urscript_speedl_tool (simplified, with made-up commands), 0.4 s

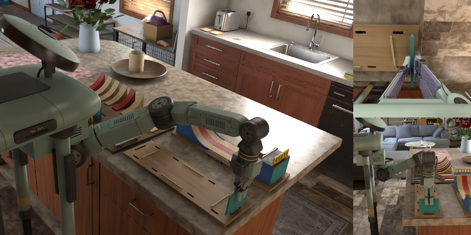R 287 749 942, 0 100 1, 72 1 -70, 5. Base. Camera 837, 5 46 89, 99 -10 0

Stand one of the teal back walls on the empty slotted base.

speedl(in_tool([-0.001, 0.000, 0.018, 0.00, 0.00, 0.00]), a=5)
rq_move(255)
set_base([0.000, 0.000, 0.000])
